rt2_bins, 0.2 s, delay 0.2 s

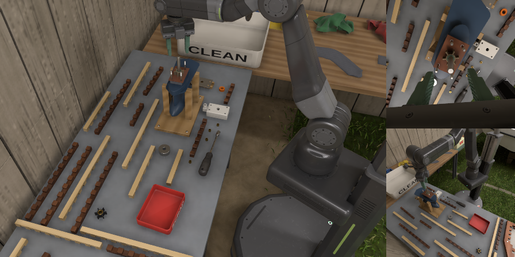R 633 60 327, 0 0 -100, -58 -81 0, 53. Base. Camera -104 866 1115, 43 -52 -74, -77 -64 0

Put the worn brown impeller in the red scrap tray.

0 128 128 120 128 128 126 133 128 128 128
